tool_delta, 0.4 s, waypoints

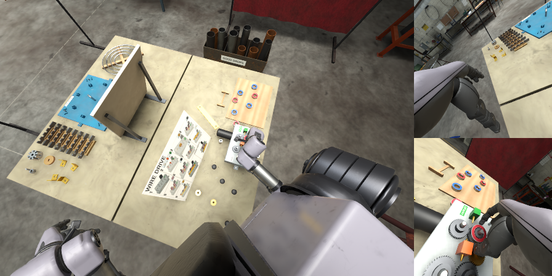R 240 760 249, 0 100 0, 48 0 88, 29, tips 15 16 124, 23 76 126, 5 45 63, -12 43 56, -28 40 51. L -441 554 -147, 0 100 0, 99 0 -17, 96, tips 15 12 123, 26 -105 124, 5 -106 125, -16 -106 122, -40 -102 103. Base. Camera 842, 0 95 32, 100 0 0

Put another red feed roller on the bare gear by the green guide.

R535532467500500500499t500500500i500500500m500498507r500499505l500499504 L500500500500500500500 B500500500
